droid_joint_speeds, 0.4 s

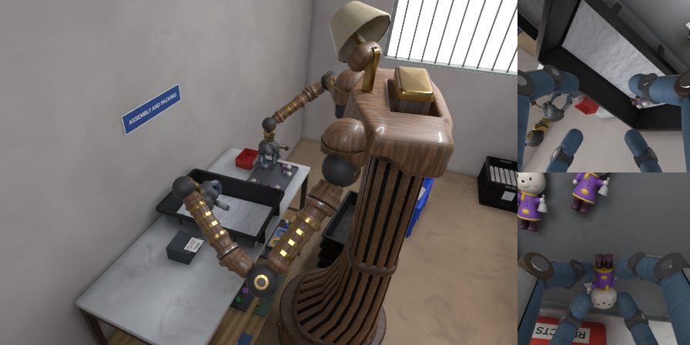R joints 80 88 -123 114 72 -61 -4, 496 -482 858, 0 -1 -100, 73 68 0, 40, tips 0 -28 178, 29 0 178, 1 31 179, -31 -2 179. L joints 64 51 -69 113 94 -98 -58, 578 193 1096, -9 -64 -76, 20 74 -65, 81, tips 0 51 179, 51 0 179, 0 -50 179, -51 0 179. Torso joints 416. Base. Camera 107 1251 2067, 21 -79 -58, -97 -25 0

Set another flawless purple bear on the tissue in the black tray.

[-0.28, 0.17, 0.28, 0.12, 0.19, -0.26, 0.33, 0.87, 0.000, 0.000, 0.000, -0.002, 0.000, 0.001, 0.000, 0.000, 0.000, 0.000, 0.000, 0.000, 0.00, 0.00, 0.00, 0.00, 0.00, 0.00, 0.00, 0.58, 0.000, 0.000, 0.000, 0.000, 0.000, 0.000, 0.000, 0.000, 0.000, 0.000, 0.000, 0.000, 0.003, 0.000, 0.000, 0.000]
